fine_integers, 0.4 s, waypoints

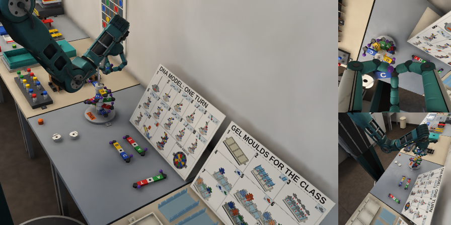R 460 189 253, 1 0 -100, -1 -100 0, 18, tips 0 -20 136, 11 6 136, -18 10 136. Base. Camera -91 -939 1016, 49 63 -61, 83 -56 8
45953,18911,25252,31378,-211,97,1849,0,-2008,13606,1053,608,13599,-1767,1020,13587,0,0,0

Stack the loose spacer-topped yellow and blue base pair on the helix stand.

45943,18917,24830,31383,-211,90,471,0,-1644,13393,358,311,13078,-866,920,13082,-60,0,0
